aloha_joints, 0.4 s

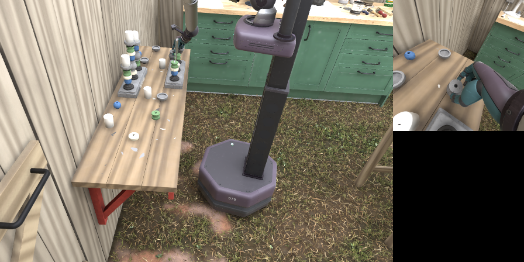R joints 3 84 -31 90 -7 -29 86, 565 -266 857, 37 16 -91, 40 -92 0, 24, tips 15 19 124, 15 71 125, 6 43 73, -10 41 65, -21 39 59. Torso joints 891. Base. Camera 32 1362 1625, 16 -75 -64, -97 -25 6
[0.060, 1.473, -0.534, 1.565, -0.130, -0.511, 1.497, 0.25, 0.015, 0.019, 0.124, 0.015, 0.071, 0.125, 0.006, 0.043, 0.073, -0.010, 0.041, 0.065, -0.021, 0.039, 0.059, 0.891, 0.000, 0.000, 0.000]

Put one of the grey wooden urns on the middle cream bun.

[0.040, 1.368, -0.534, 1.661, -0.158, -0.504, 1.489, 0.08, 0.016, 0.034, 0.121, 0.017, 0.057, 0.122, 0.006, 0.043, 0.069, -0.010, 0.041, 0.060, -0.020, 0.040, 0.054, 0.891, 0.000, 0.000, 0.000]
